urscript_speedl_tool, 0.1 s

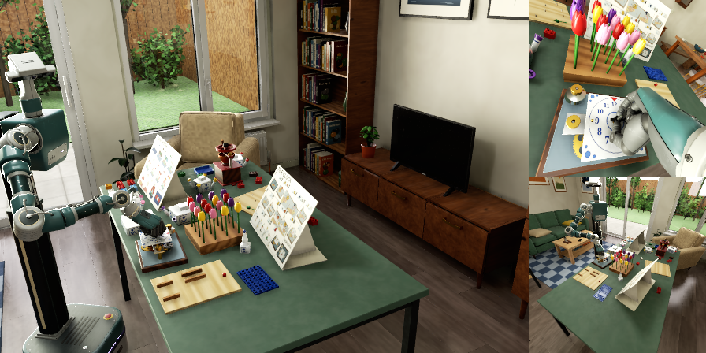R -481 939 1679, 1 98 18, 100 0 -8, 3, tips 17 33 106, 18 58 109, 6 44 67, -10 42 59, -22 40 54. Base. Camera 1787, -1 38 92, 100 4 0

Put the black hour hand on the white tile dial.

speedl(in_tool([0.000, 0.000, 0.000, 0.00, 0.00, 0.00]), a=5)
rq_move(255)
set_thumb([0.000, 0.000, 0.000])
set_index([0.000, 0.000, 0.000])
set_middle([0.000, 0.000, 0.000])
set_ring([0.000, 0.000, 0.000])
set_little([0.000, 0.000, 0.000])
set_base([0.000, 0.000, 0.00])
